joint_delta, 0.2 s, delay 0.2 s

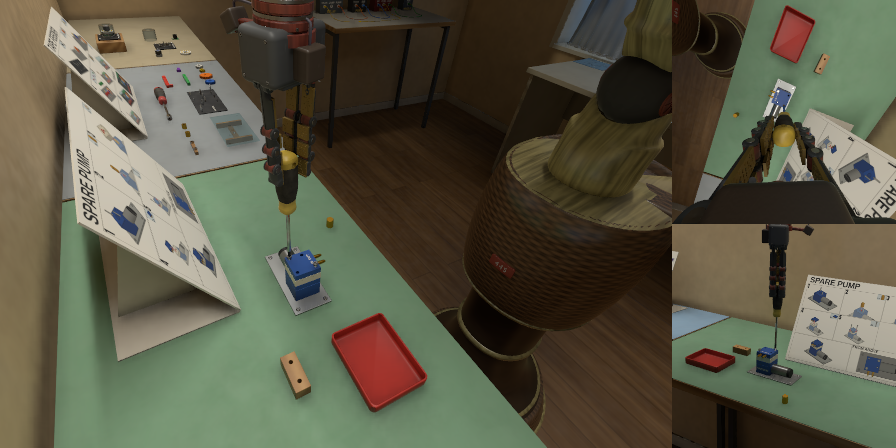R joints 13 18 23 76 -1 63 -126, 651 -151 265, 0 -2 -100, 92 39 0, 31. Torso joints 257. Camera 835 240 533, -44 -62 -66, -85 53 6

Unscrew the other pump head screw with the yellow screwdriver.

R500498502504499493242469
